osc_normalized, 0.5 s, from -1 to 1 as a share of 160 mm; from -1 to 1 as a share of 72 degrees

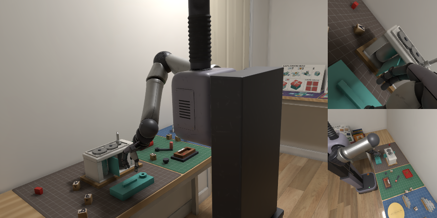R 357 58 87, 0 1 -100, 100 6 0, 39, tips 12 14 104, 20 65 105, 5 65 106, -8 34 56. Base. Camera -437 639 552, 69 -68 -23, -71 -70 -5

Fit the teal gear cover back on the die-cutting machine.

[-0.007, 0.005, -0.034, 0.000, 0.000, 0.000, 0.02, 0.000, 0.000, 0.000, 0.000, 0.000, 0.000, 0.000, 0.000, 0.000, 0.000, 0.000, 0.000, 0.000, 0.000, 0.000]
